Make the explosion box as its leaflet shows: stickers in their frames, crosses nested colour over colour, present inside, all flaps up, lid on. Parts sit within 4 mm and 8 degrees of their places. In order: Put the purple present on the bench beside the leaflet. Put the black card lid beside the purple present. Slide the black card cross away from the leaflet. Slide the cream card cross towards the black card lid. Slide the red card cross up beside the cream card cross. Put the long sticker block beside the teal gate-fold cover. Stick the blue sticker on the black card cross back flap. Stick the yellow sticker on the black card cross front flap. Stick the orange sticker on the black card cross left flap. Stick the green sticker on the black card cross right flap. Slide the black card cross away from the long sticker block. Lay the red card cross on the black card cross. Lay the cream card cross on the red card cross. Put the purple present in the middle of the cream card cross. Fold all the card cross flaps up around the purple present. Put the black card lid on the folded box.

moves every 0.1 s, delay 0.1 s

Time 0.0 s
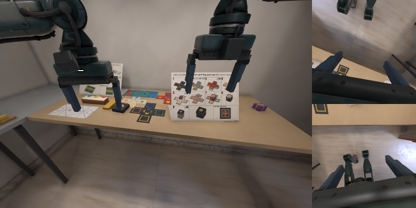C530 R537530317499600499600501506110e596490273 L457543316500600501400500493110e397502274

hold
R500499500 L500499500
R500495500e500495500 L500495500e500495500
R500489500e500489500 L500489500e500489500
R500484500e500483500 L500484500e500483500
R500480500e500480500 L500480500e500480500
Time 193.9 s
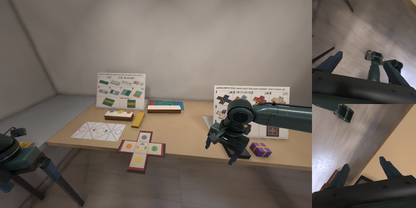C530 R567600317500600502438498579080e625535273 L404596290500600500597500525110e365545226

R549500512500517499500
R549499512500516499500
R549499512500516500500
R549500512500517500500
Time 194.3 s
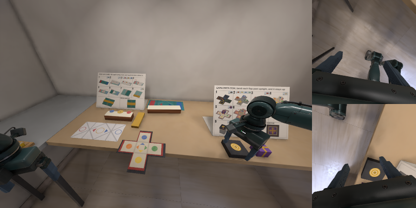C530 R588600323500600501460499592080e630539262 L404595290500600500597500525110e365545226

R549500512500517500500
R549499512500516500500
R548499512499516500500
R548499512499517499500
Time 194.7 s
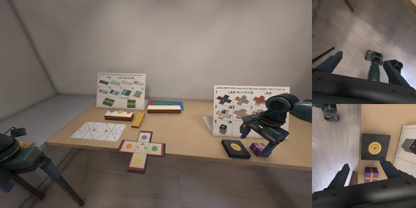C530 R610600328499600501485499599080e632542256 L404595290500600500597500525110e365545226

R549499513500517499500e498496504
R546499512500515499500e497493507
R528499507500509499500e498496506
hold
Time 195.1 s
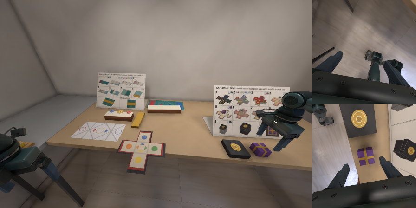C530 R630600333500600499509501600080e631540258 L404595290500600500597500525110e365545226

hold
hold
hold
L501501501
L504502502501502498500
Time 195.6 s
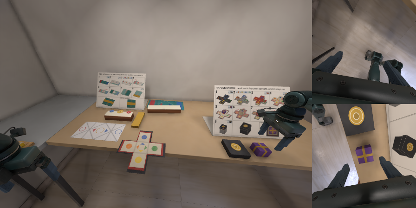C530 R631600333500600500509500600080e631540258 L404595290500600500597500525110e365545226

L509504504502505496500
L513505507503507495500
L518507510504509493500
L522508511505511491500
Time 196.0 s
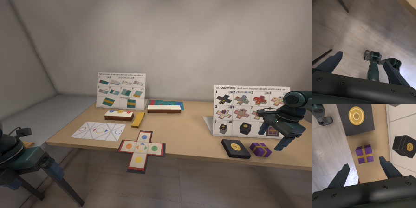C530 R631600333500600500509500600080e631540259 L408597292505600503598495519110e365545227

L527509512507513489500
L531509514509515488500
L535508514510516487500
L539506515512516485500
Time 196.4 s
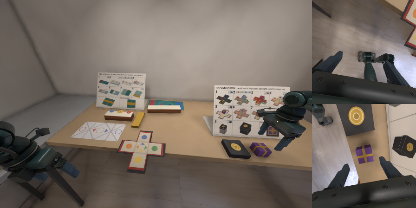C530 R631600333500600500509500600080e631540258 L419601298521597510598479498110e365546230

L542505515514516484500
L543503515516515483500
L544500515518514482500
Re501500500 L543496515520512482500e501511508
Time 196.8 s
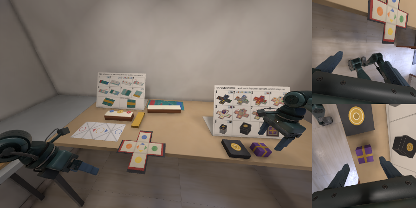C530 R631600333500600500509500600080e631540258 L437603304547586520586461468110e365547235

L541493515521510482500e502513507
L538490515522507483500e502514507
L534488516524504483500
L528486516525501484500
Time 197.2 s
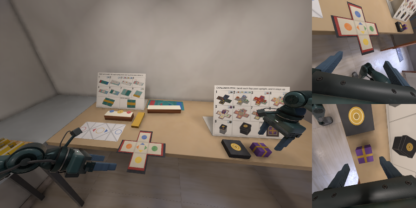C530 R631600333500600500509500600080e631540259 L455601311570562534568455442110e366552239

L521485516524497486500
L515485516523493488500
L508487516522489489500e503517503
L501489515521487491500e504519501
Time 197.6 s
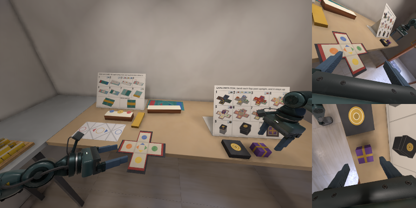C530 R631600333500600500509500600080e631540259 L465595318579530554562465429110e367559242

L493491514519484494500e504518499
L488493512517482497500e504517498
L483497511514480499500e504516498
L480501509512480500500e505516498
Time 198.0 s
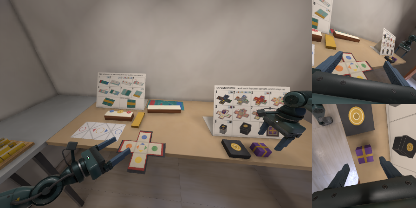C530 R631600333500600500509500600080e631540259 L464591324566504575574479436110e369566242

L478503506510480501500e504515496
L476505503507480503500e504514495
L476507500505481504500e504512495
L478508499503483504500e504511495
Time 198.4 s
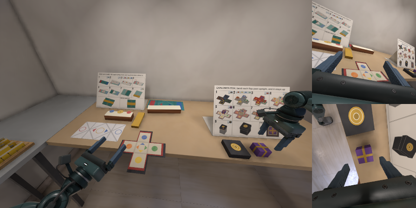C530 R631600333500600500509500600080e631540258 L454592327540493591591490459110e371573240

L480508498502485504500
L482508497501487504500
L485507496500489503500
L489505497500492502500
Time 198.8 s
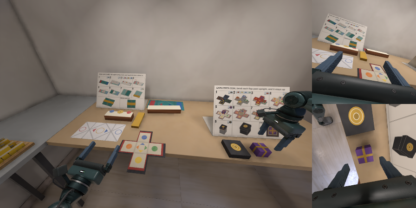C530 R631600333500600500509500600080e631540258 L445596326519491598598497481110e372577238

L493504498500495502500
L496502499500497501500
hold
hold
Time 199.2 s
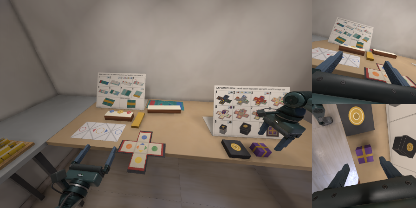C530 R631600333500600500509500600080e631540259 L442598325511491599599500489110e373578237

hold
hold
R499516502
R497531504501501500500
R498531503
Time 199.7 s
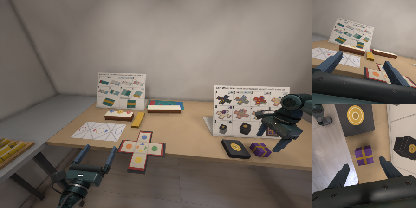C530 R631605334500600500510500600080e631540259 L442597325510491599599500490110e373578237

R499524501
R500521500
R500519500
R500512500
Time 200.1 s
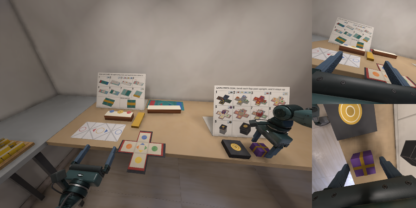C530 R630616334500600500510500599080e630542261 L442597325510491599599500489110e373578237

hold
hold
R500499500500500500495
hold
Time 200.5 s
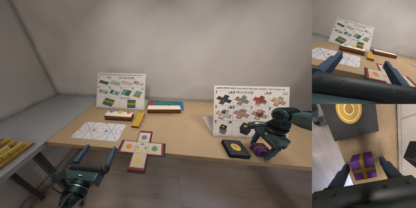C530 R630618334500600500510500599080e630542262 L442597325510491599599500489110e373578237

R500500500500500500495
R500500500500500500495
R500500500500500500495
R500500500500500500495
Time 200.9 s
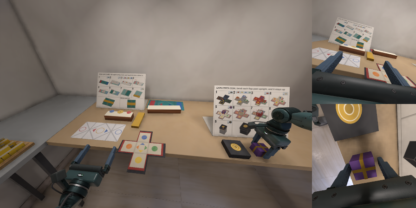C530 R630618334500600500510500599067e630542262 L442597325510491599599500490110e373578237

R500500500500500500495
R500500500500500500495
R500500500500500500495
R500500500500500500495
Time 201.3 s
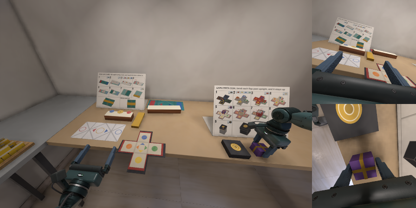C530 R630618334500600500510500599057e630542262 L442597325510491599599500490110e373578237

R500500500500500500495
R500500500500500500495
R500500500500500500495
hold
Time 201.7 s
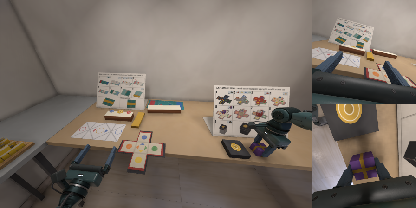C530 R630618334500600500510500599051e630542262 L442597325510491599599500490110e373578237

R500500500500500500495
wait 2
R500485500 L520504500
R496472500500499500500 L541508500
R480471501500494500500 L548509500500501500500
R463477502500489500500 L548509501
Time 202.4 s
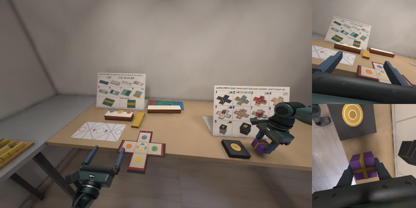C530 R628610334500600501508499600051e631542260 L453600325511491599599500489110e378587240

R452485502500486500500 L548510501499501500500
R448493501500484500500 L547510500
R448499501499484500500 L538516500500501500500
R447500502499484501500 L527522500
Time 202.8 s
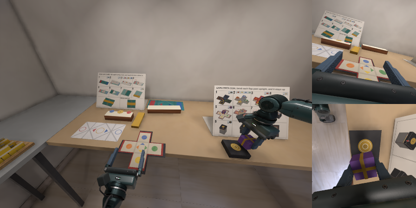C530 R607604335501600501486499599051e630540263 L474604325512491599599500488110e394604247

R447500502500484501500e489490522 L514527500
R447500502500484500500 L505527500
R447499502500485500500 L500517500
R447500502500485500500 L499506500
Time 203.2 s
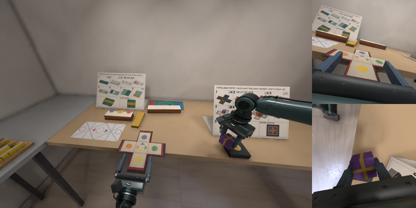C530 R584604336501600501463500593051e625536273 L479615325512491599599500488110e402609247

R448500502500484501500
R448500502500484501500e477493529
R448500502500484500500e473492530 L500500500
R447499502500484500500e470494530
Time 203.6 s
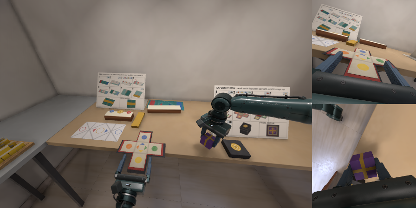C530 R560604337500600500441500581051e616534285 L479616325512491599599500488110e402609246

R447499502500484500500e467495529
R448500502500485500500e465496527
R448500502500485500500e464499525
R447499502500484501500e462499523
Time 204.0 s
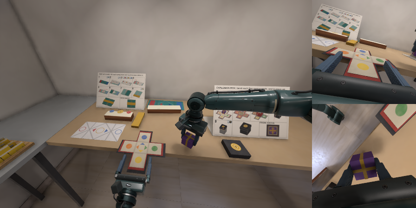C530 R537604337500600500424500565051e601531298 L479616325512491599599500487110e402609246

R447500502501484501500e459500521
R447500503501484500500e456501519
R448500502500484500500e455502516
R448500502500485500500e454504513
